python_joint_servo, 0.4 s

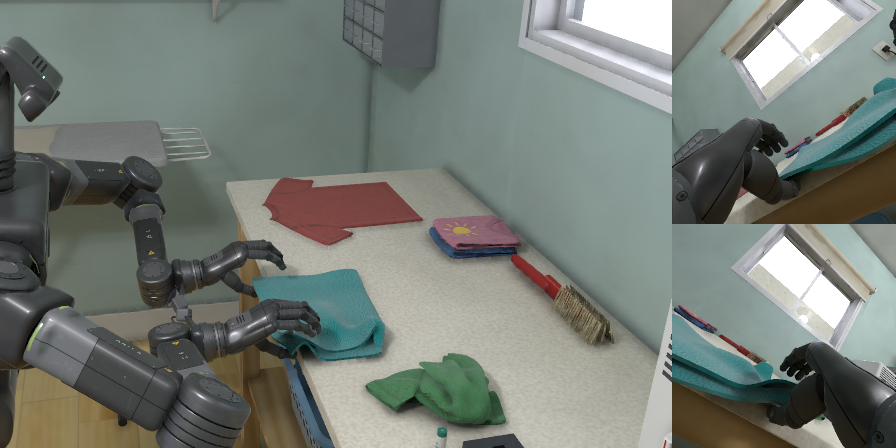R joints 75 38 -106 128 -35 -96 101, 502 -100 895, 84 0 -54, 54 0 84, 53, tips 15 11 125, 21 80 125, 4 79 125, -12 80 121, -28 76 109. L joints 73 46 -109 128 -43 -92 106, 502 146 883, 87 0 -50, -50 0 -87, 50, tips 15 -14 124, 21 -80 125, 4 -80 125, -12 -80 122, -27 -83 111. Torso joints 214. Base. Camera 195 -1266 1638, 27 87 -40, 96 -28 3
right.servo_j([1.314, 0.666, -1.855, 2.235, -0.619, -1.681, 1.765])
right.gripper.move(0.053)
right.move_thumb(0.015, 0.011, 0.125)
right.move_index(0.021, 0.080, 0.125)
right.move_middle(0.004, 0.079, 0.125)
right.move_ring(-0.012, 0.080, 0.121)
right.move_little(-0.028, 0.076, 0.109)
left.servo_j([1.281, 0.810, -1.897, 2.232, -0.750, -1.599, 1.851])
left.gripper.move(0.050)
left.move_thumb(0.015, -0.014, 0.124)
left.move_index(0.021, -0.080, 0.125)
left.move_middle(0.004, -0.080, 0.125)
left.move_ring(-0.012, -0.080, 0.122)
left.move_little(-0.027, -0.083, 0.111)
torso.move(0.214)
base.move(0.000, 0.000, 0.000)

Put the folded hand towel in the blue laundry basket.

right.servo_j([1.321, 0.662, -1.873, 2.239, -0.613, -1.693, 1.771])
right.gripper.move(0.039)
right.move_thumb(0.015, 0.019, 0.125)
right.move_index(0.021, 0.072, 0.126)
right.move_middle(0.004, 0.071, 0.125)
right.move_ring(-0.012, 0.071, 0.121)
right.move_little(-0.028, 0.067, 0.109)
left.servo_j([1.270, 0.812, -1.902, 2.236, -0.763, -1.606, 1.853])
left.gripper.move(0.037)
left.move_thumb(0.015, -0.020, 0.124)
left.move_index(0.021, -0.072, 0.125)
left.move_middle(0.004, -0.072, 0.125)
left.move_ring(-0.012, -0.072, 0.122)
left.move_little(-0.027, -0.091, 0.109)
